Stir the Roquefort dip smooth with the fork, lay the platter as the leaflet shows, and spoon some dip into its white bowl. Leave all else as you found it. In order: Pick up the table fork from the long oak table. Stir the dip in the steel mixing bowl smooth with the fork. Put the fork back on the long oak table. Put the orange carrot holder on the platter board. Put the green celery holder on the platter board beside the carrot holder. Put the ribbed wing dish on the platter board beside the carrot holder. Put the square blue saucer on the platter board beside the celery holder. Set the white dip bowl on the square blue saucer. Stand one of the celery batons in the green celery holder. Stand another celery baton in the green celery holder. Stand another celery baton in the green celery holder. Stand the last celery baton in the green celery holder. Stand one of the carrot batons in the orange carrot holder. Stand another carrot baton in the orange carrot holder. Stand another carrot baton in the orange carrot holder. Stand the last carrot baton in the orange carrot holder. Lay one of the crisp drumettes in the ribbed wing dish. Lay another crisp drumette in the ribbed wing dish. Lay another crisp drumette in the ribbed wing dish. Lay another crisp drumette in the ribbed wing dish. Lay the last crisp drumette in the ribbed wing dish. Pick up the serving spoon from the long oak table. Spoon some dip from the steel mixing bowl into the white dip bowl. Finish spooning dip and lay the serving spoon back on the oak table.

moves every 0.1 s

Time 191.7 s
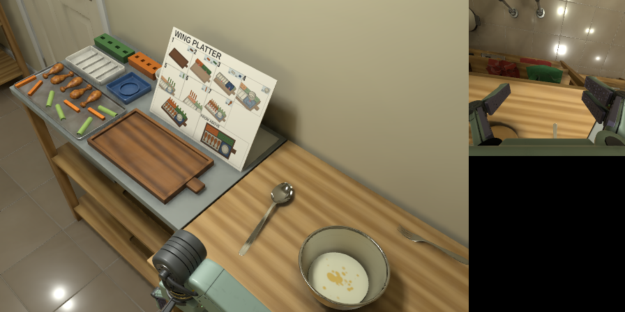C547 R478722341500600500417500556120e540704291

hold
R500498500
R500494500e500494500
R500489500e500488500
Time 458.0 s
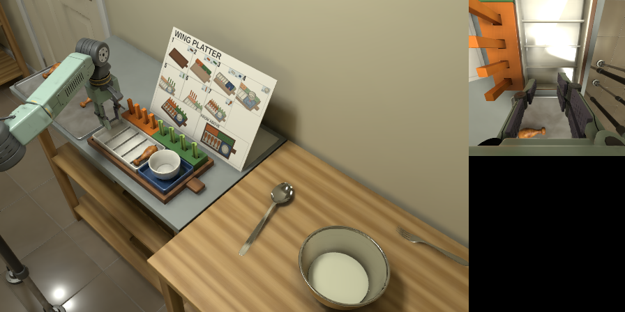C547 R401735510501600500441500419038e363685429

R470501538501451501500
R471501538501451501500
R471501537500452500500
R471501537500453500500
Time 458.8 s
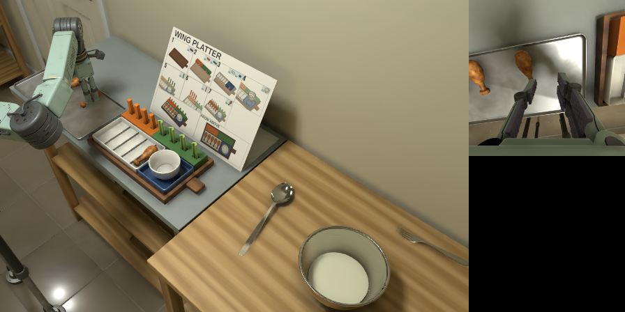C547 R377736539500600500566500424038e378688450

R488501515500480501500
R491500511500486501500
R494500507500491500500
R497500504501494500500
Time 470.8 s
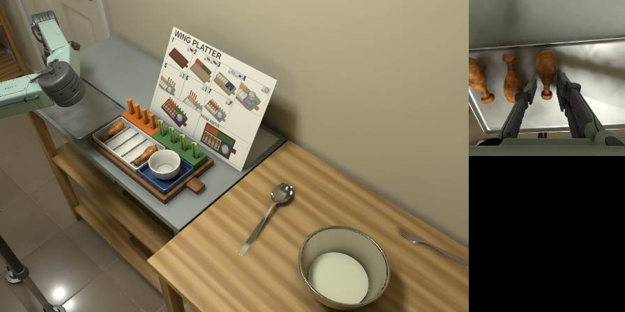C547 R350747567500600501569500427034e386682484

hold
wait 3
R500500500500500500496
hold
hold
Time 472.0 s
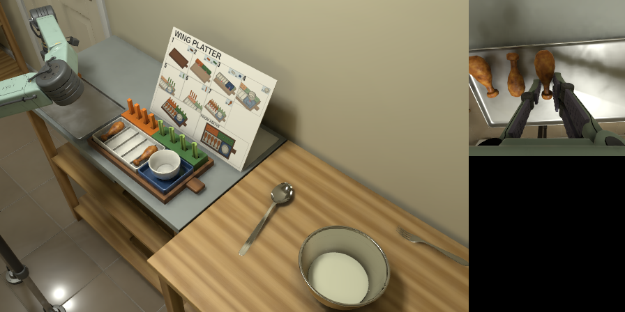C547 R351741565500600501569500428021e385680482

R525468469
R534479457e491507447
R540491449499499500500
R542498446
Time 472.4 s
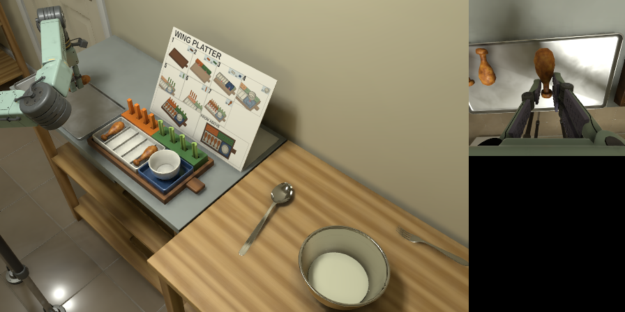C547 R366733546500600501569500428020e381682461

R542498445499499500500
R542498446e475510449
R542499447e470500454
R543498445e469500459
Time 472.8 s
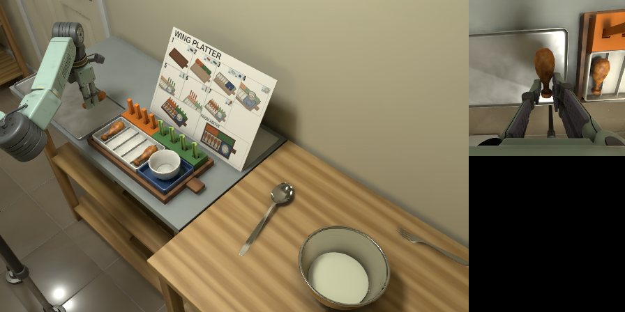C547 R384732524500600501570501428020e371687438

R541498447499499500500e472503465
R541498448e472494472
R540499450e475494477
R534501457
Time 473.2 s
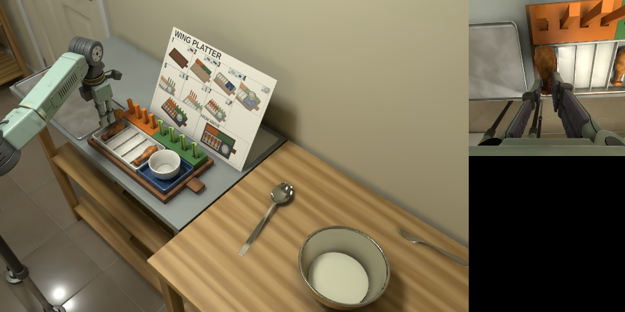C547 R401731502499600501570501429018e359686425

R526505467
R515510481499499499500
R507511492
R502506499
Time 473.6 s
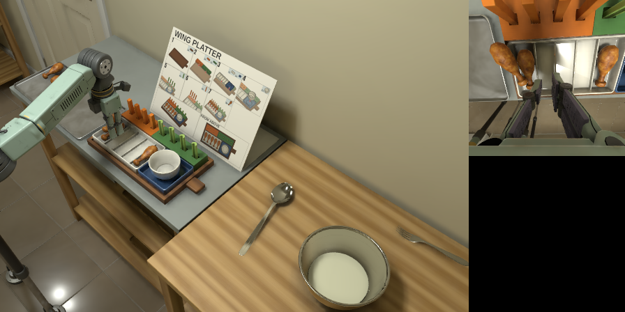C547 R407735495500600500571500430018e357689422

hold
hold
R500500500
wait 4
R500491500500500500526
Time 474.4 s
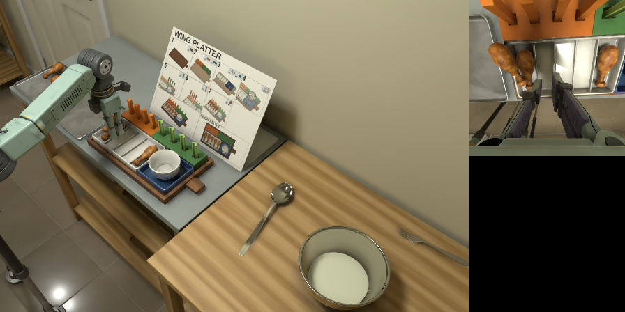C547 R407735495500600500571500430018e357689422

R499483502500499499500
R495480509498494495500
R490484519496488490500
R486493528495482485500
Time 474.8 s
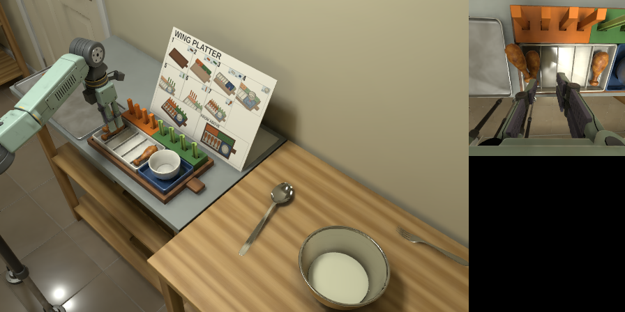C547 R405728499508600498577492436040e357684423

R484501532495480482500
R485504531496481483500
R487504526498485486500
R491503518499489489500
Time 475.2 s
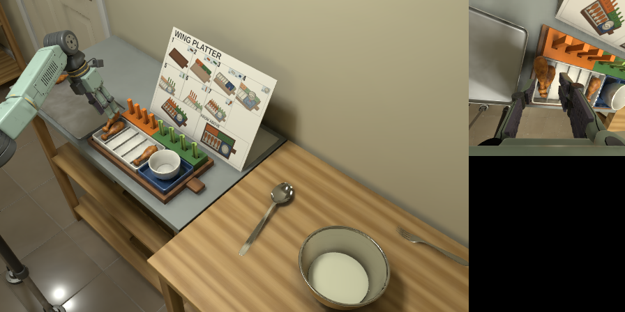C547 R399729511533594497586469459044e358681426

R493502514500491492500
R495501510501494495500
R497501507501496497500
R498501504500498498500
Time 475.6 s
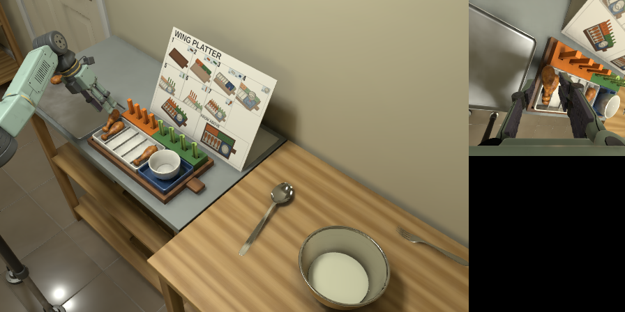C547 R396729516542591501586461468044e359681426

R499501502500499499500
hold
hold
hold
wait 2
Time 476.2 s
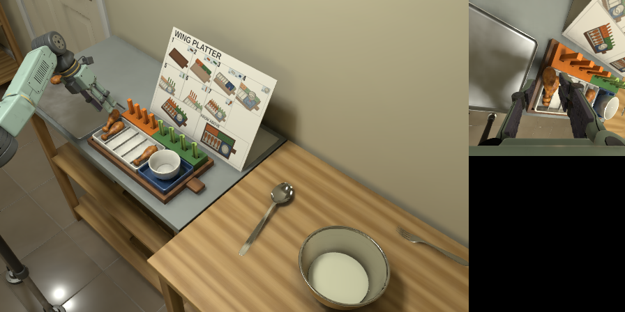C547 R396729516542591501586460469044e359681426

R501501499501501500500
R503503499503503500500
R506507498504504499500
R508511498505505499500
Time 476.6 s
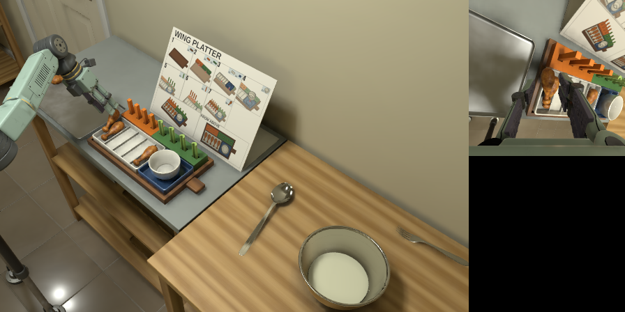C547 R398731516543590503584461463044e358683425

R508514499
R508514500
R506511501
R504508500
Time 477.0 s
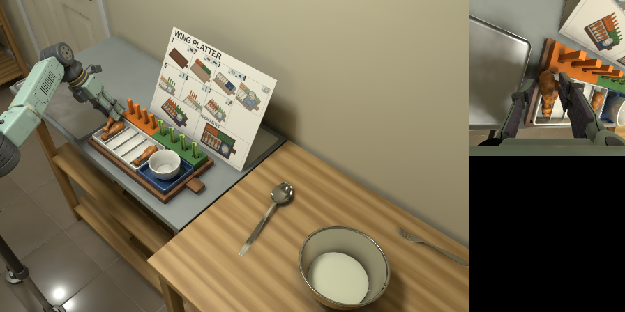C547 R401737516543590504584462461044e359687424

R502504500
hold
hold
R500500500500500500484
hold
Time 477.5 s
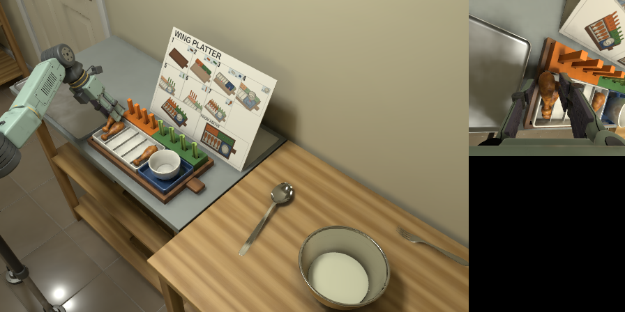C547 R401737516543590504584462461042e359687424

hold
hold
hold
hold
hold
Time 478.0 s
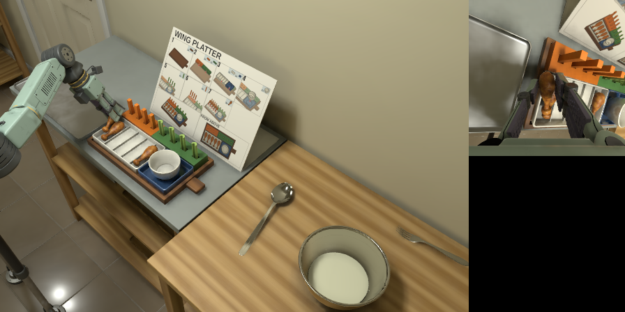C547 R401737516543590504584462461030e359687424

hold
R500494500
R501488498500501501500
R508487491500504505500
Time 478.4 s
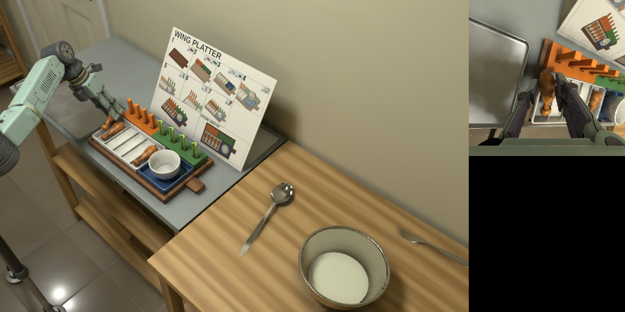C547 R402734515542591504584463460030e359686424

R516489483500507510500
R522494476500510514500
R525499472501511516500
R526503472501512517500
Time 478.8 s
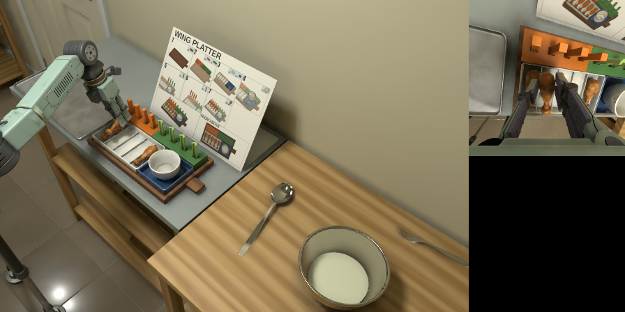C547 R412732505522598500583482447030e359686424

R523505475502511515500
R519506480502509512500
R515505484501508509500
R510503488501506506500
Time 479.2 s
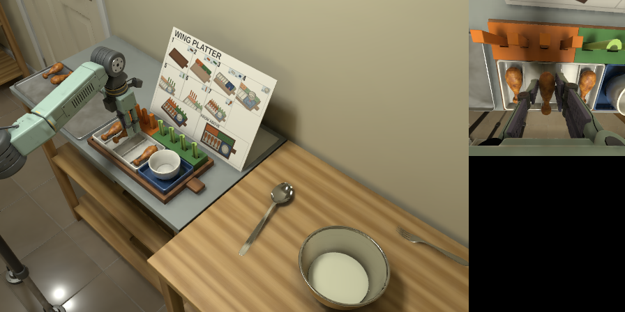C547 R419735497504600501577497436030e362689426

R507502492501504504500
R504501495
R502501499
R501500500500500500500
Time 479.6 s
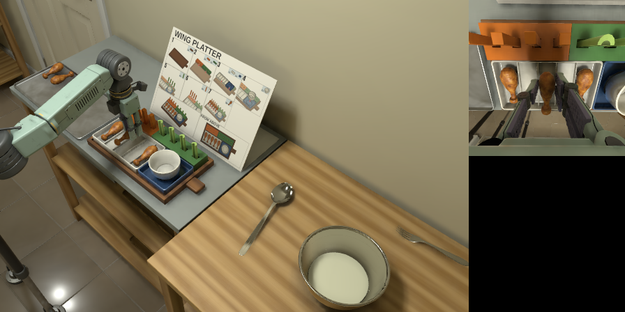C547 R421735495502600502575500434030e362690426

hold
hold
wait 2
R500501500
R500504500
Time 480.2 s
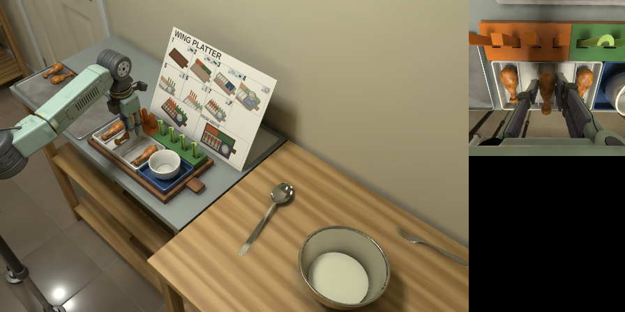C547 R421735495501600502575500434030e362690426

R500506499500499500500
R500506499
R500505500
R500505500
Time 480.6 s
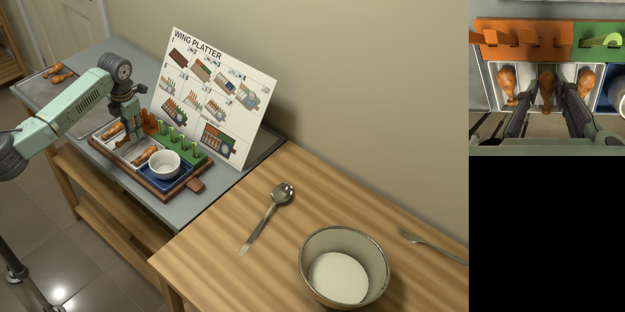C547 R421738495501600502576500435030e362691426

R500506500
R500506500
R500506500
R500506500
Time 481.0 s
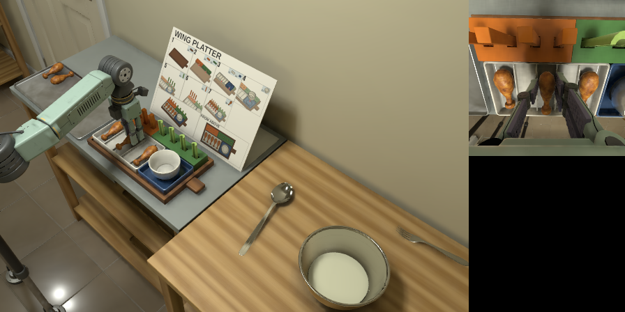C547 R421740495501600502576500435030e362692426

R500505500
R500505500
R500504500
hold
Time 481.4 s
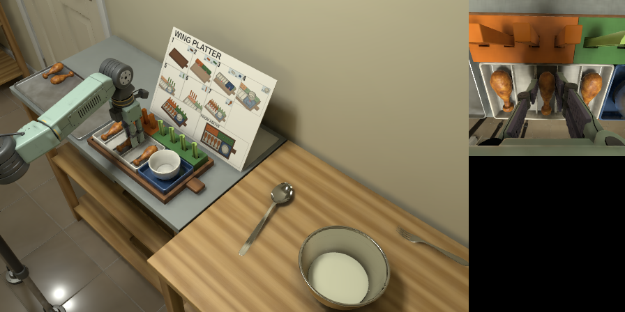C547 R421742495501600502576500435030e362693425

R500500500
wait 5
R500500500500500500506
hold
hold
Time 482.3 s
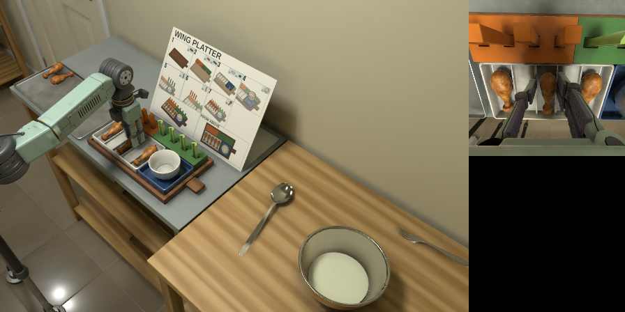C547 R421742495501600502576500435037e362693425

hold
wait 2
R500498500
R500493500
R500487500
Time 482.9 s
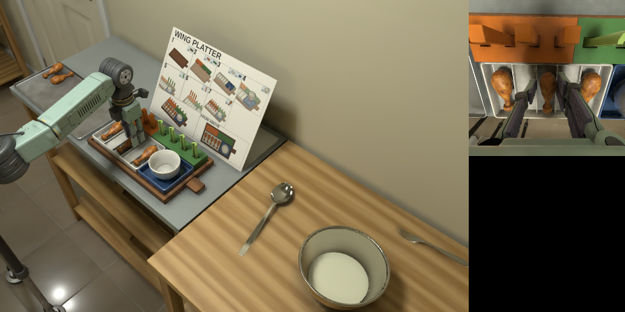C547 R421741495501600502576500435036e362692426

R500482500
R500482500
R500487500
R500492500
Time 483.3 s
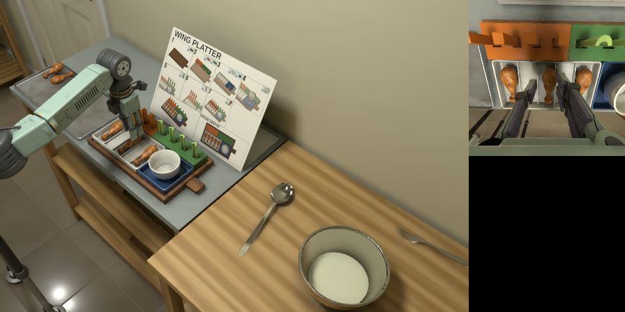C547 R421734495502600502576500435037e362689426

hold
hold
R500500500
hold
R498500502500498500500
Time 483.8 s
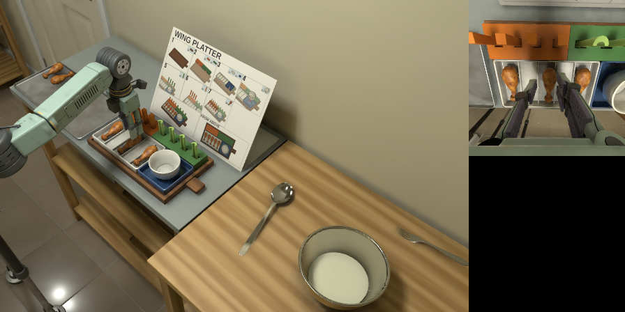C547 R421733495501600502576500435037e362689427

R495500505500495500500
R488500510500488500500
R479501517500480500500
R470501524499471500500
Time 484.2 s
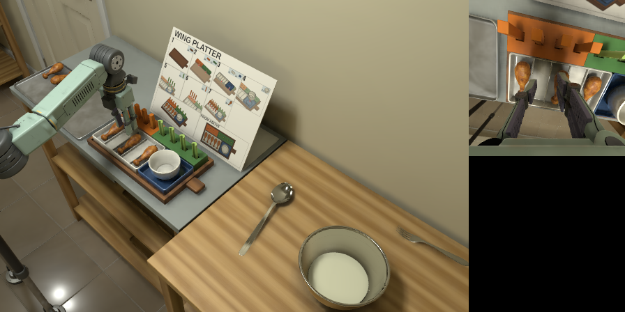C547 R414733501501600502589500454037e362689427

R462501531499462500500e505500505
R456501537500456501500e505491508
R452501540500453501500e509491513
R453501541500453501500e516500518
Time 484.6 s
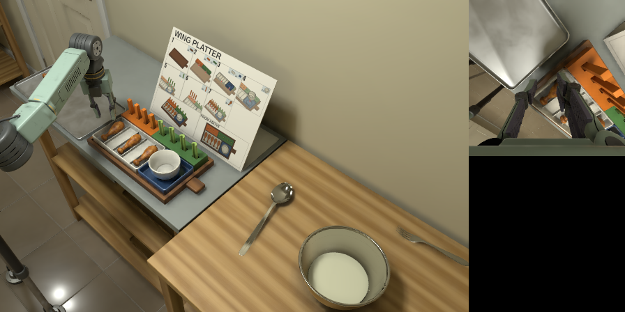C547 R395734516500600501598499518037e365687430

R455502542500453501500e522507523
R456502545500452501500
R457502546500452500500
R458501548500452500500
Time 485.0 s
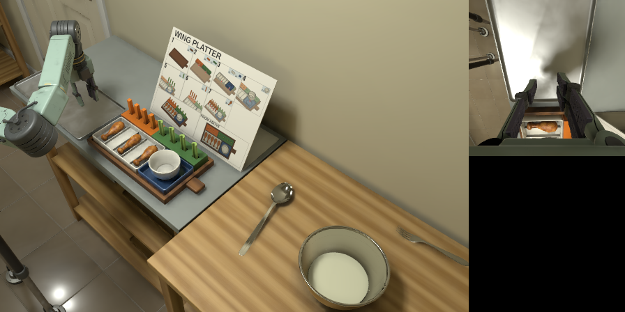C547 R376735535500600500563500578037e375689444

R461501549500453500500
R462502551500452501500
R463502552500453500500
R466501551500455500500e512489561
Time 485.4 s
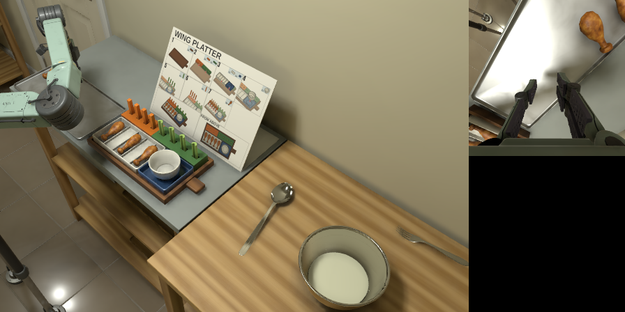C547 R359735557500600499496501600037e386690469

R468501550501456500500e506486558
R473501544501462500500e503495553
R477501538501468500500
R483501529501476500500
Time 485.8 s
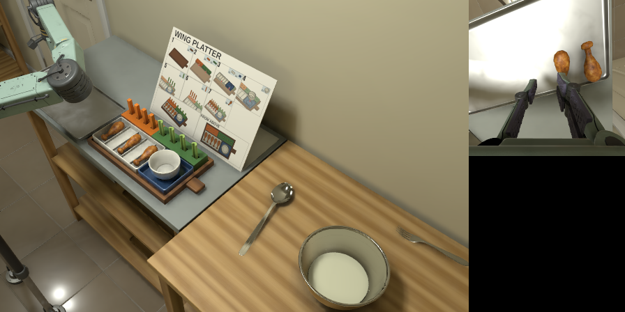C547 R348736575501600499446501584037e387687493

R487501522501481501500
R490500516501486501500
R494500511501491500500
R496500507501495500500
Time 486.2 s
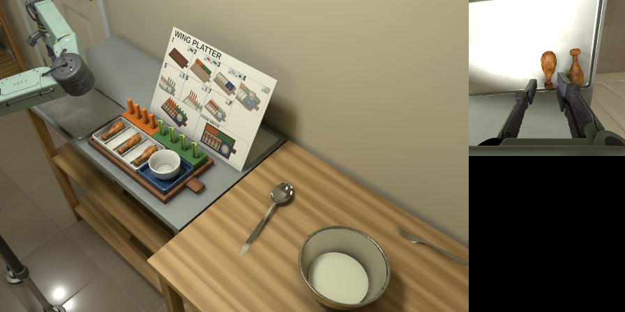C547 R344736581500600500431500572037e387689502

R498500503500497500500
R500500501
R500500501
hold
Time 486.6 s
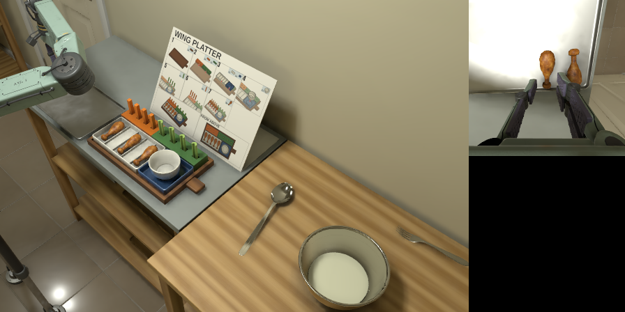C547 R343736581500600500430500571037e387689503

R500500500
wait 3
R500503500
R501508500500501500500
R501514501
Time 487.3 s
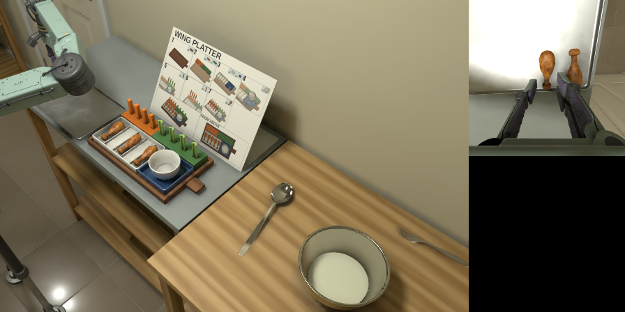C547 R344737581500600500430500572037e387689503

R501519501500501500500
R500520500
R500517500
R500512500
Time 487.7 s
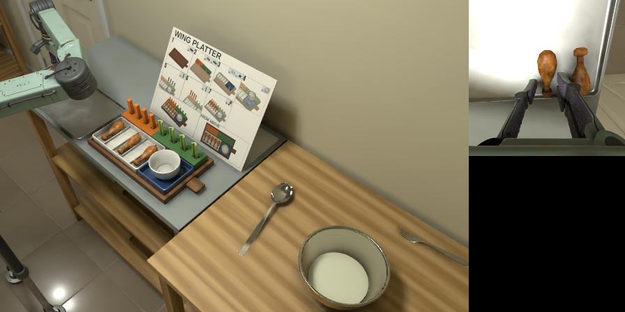C547 R344745582500600500431500572037e388693503

R500507500
hold
hold
R500500500
hold
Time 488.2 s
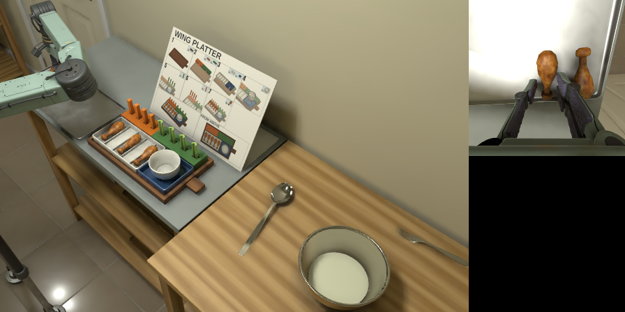C547 R344747582500600500431500572037e388694503

R500500500500500500482
hold
hold
hold
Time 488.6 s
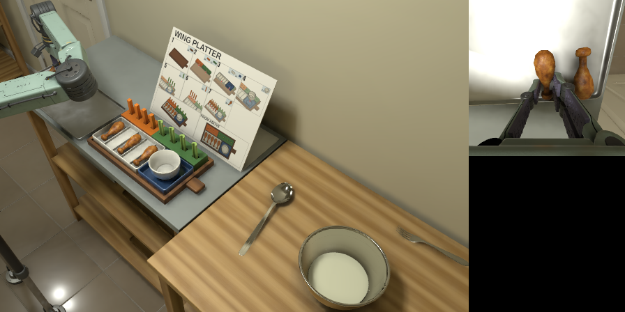C547 R344747582500600500431500572022e388694503

hold
hold
R500500500500500500496
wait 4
R500490500
R502480498500502500500
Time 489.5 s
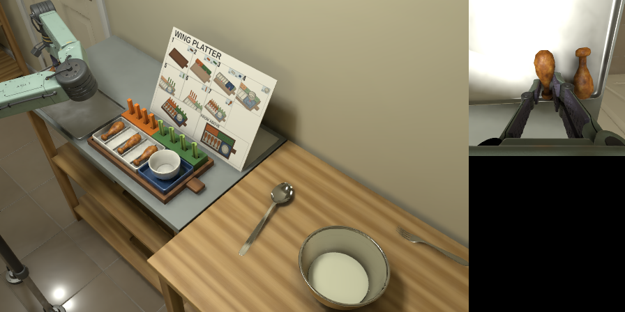C547 R344746582500600500431500572021e388693503

R508479489500511500500
R515484479500521500500
R523489469500532500500
R527493462500539500500
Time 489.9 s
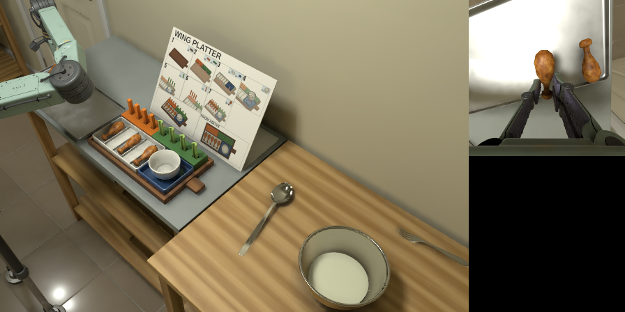C547 R350738574500600501455500589021e388689492

R530496457499543500500
R531496455499545500500
R532496455499546500500
R532496456500546500500
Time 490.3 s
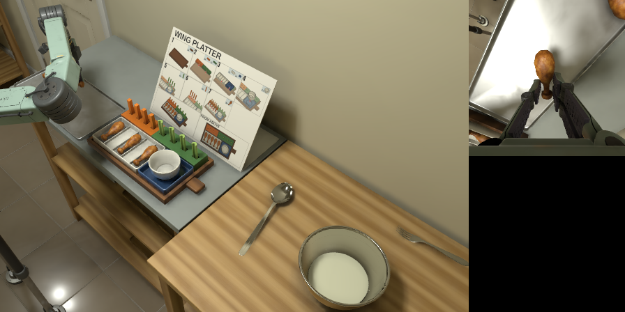C547 R363737555501600500519500598021e384685468

R532496455500547500500
R532495455499546501500
R532495455499546501500
R532496455499546500500
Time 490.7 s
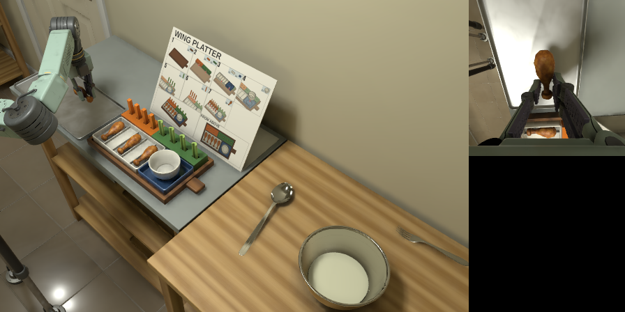C547 R377735536500600500578500563021e375682446

R532496456499545499500
R532496455499545500500
R532496455500545500500
R532495456500545500500
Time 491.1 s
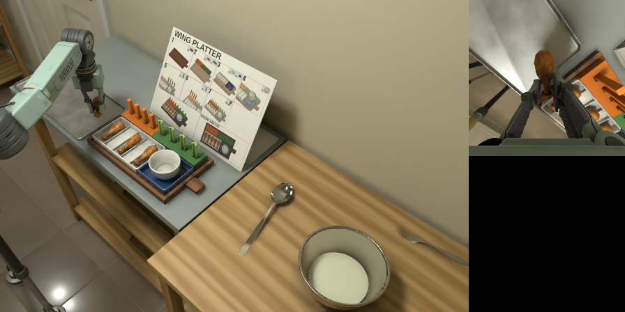C547 R391733517499600500600501501021e363679431

R529495459499542499500
R525497464499537499500e486503486
R521497470500531500500e492508489
R517498476500525500500e493503493
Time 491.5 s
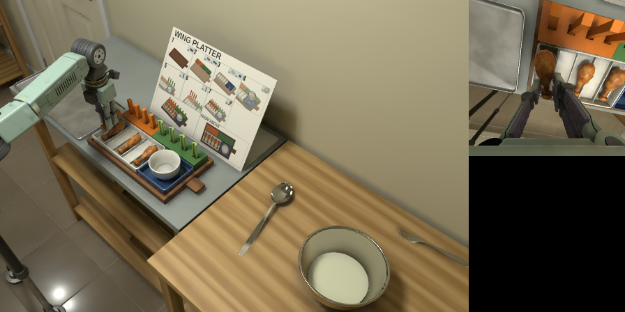C547 R403731501499600500585501447021e356679424

R513502482499519500500
R510506487499513499500
R506510493500507499500
R502512497500504500500
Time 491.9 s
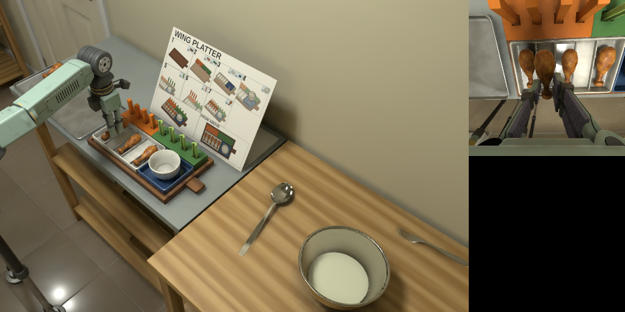C547 R407734495500600500572500430021e354679423

R500509499
R500505500
hold
R500500500
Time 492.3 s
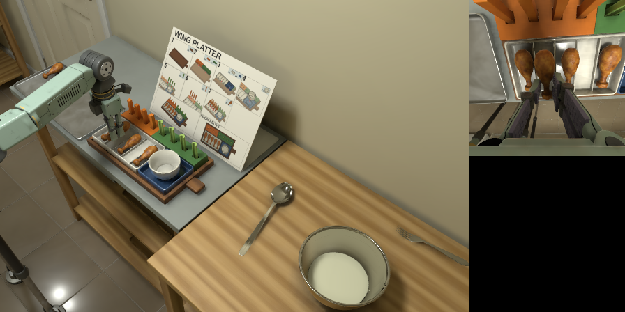C547 R407736495499600500571500429021e354680422

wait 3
R500501500
R500504501500501500500
R499505501
R499506500
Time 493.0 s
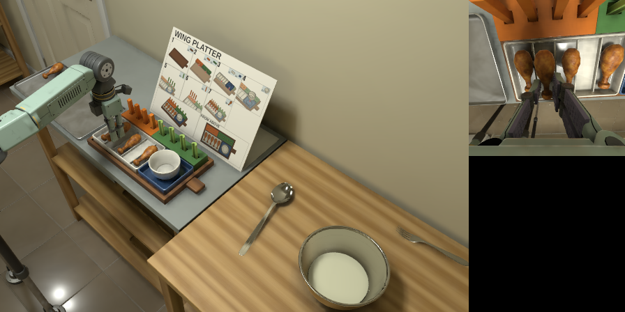C547 R407738495499600500570500429021e354681422

R500506500
R500506500
R500505500
R500505500
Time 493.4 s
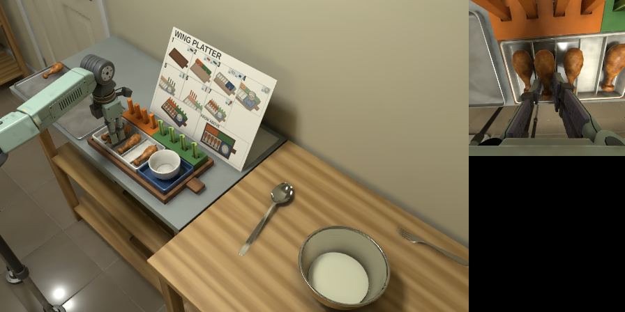C547 R407740495499600500570500429021e354682422

R500505500
R500506500
R500505500
R500503500
